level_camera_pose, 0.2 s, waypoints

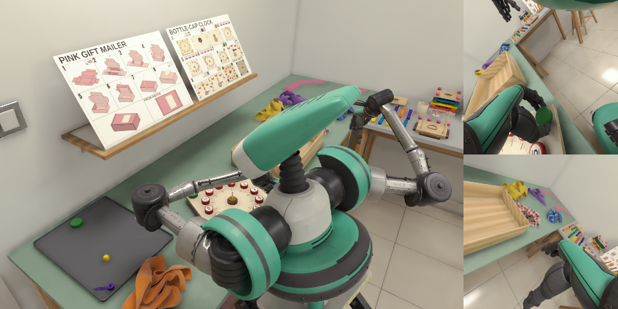R 501 618 1099, -2 100 -1, 11 1 99, 96, tips 15 -12 123, 21 106 124, 4 106 125, -13 107 122, -28 104 102. L 159 771 849, 0 100 -1, -67 -1 -74, 31, tips 15 -23 124, 24 -69 125, 6 -69 125, -10 -42 56, -22 -42 51. Base. Camera 824, 0 55 84, 100 -1 0
R625654525498600499511501599096t500500500i500500500m500500500r500500500l500500500 L540693462500600499433499426031t500500500i500500500m500500500r500500500l500500500 B500500500

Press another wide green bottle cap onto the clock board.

L540694462500600499433499426016t503474492i498515496m500513495l501501501
